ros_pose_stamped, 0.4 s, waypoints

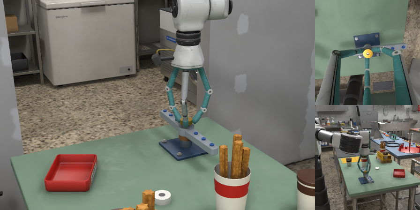R 419 -112 82, 0 0 -100, -48 -88 0, 28, tips 0 -19 199, 20 10 200, -17 9 199. Base. Camera 784 868 522, -26 -90 -36, -96 28 -1
pose: {position: {x: 0.4190, y: -0.1116, z: 0.0822}, orientation: {x: 0.969, y: -0.246, z: 0.002, w: 0.001}}
gripper: {position: 0.0280}
thumb: {thumb_x: 0.0000, thumb_y: -0.0192, thumb_z: 0.1988}
index: {index_x: 0.0198, index_y: 0.0104, index_z: 0.1996}
middle: {middle_x: -0.0173, middle_y: 0.0091, middle_z: 0.1990}
base: {forward: 0.0000, left: 0.0000, turn_left: 0.000}

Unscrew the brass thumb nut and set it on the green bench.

pose: {position: {x: 0.4191, y: -0.1116, z: 0.0820}, orientation: {x: 0.747, y: -0.665, z: 0.000, w: 0.001}}
gripper: {position: 0.0383}
thumb: {thumb_x: 0.0000, thumb_y: -0.0256, thumb_z: 0.1991}
index: {index_x: 0.0236, index_y: 0.0142, index_z: 0.1996}
middle: {middle_x: -0.0218, middle_y: 0.0126, middle_z: 0.1990}
base: {forward: 0.0000, left: 0.0001, turn_left: 0.000}
